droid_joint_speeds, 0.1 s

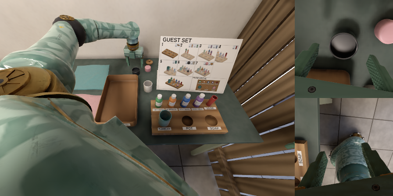R joints 109 55 -102 112 -117 104 -129, 448 -262 1009, -2 0 -100, -47 -88 1, 59. L joints 94 62 -105 67 120 -86 62, 517 512 895, 1 0 -100, 54 -84 0, 82. Torso joints 326. Base. Head 42 55. Camera 124 48 1352, 43 39 -82, 67 -74 0

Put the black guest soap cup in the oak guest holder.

[0.00, 0.00, 0.00, 0.00, 0.00, 0.00, 0.00, 0.46, -0.19, -0.06, 0.01, -0.09, -0.08, 0.21, -0.10, 0.27, 0.000, 0.000, 0.000, 0.00, 0.00, 0.00]
